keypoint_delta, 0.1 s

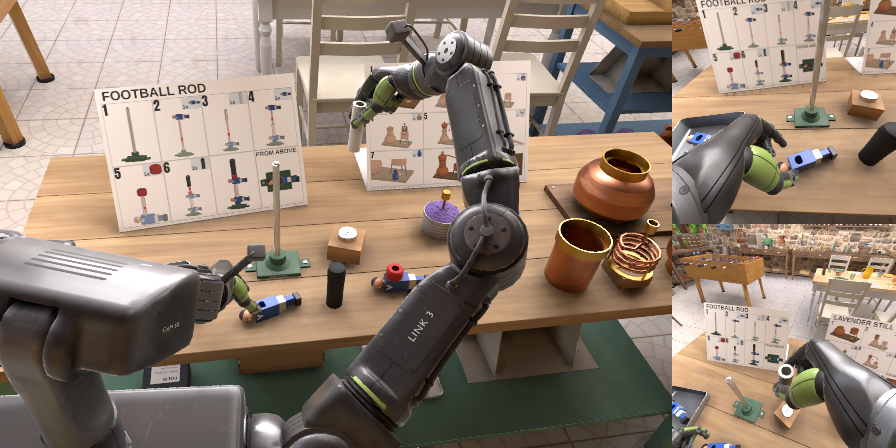R 63 485 855, -56 82 -9, -17 -1 99, 3, tips 16 37 124, 16 65 124, 7 45 63, -10 43 56, -22 42 51. L -112 766 690, 46 85 24, 48 -1 -88, 24, tips 15 -20 125, 15 -74 126, 7 -43 75, -10 -40 66, -21 -39 59. Base. Camera 1609, 4 65 76, 100 -6 0

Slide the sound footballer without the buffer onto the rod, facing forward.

R500500500500500505502500496t502511496i501490497m500500501r500500500l500500500 L511516505498500505502500497t500500500i500501500m500500500r500500499l500500500 B500500500
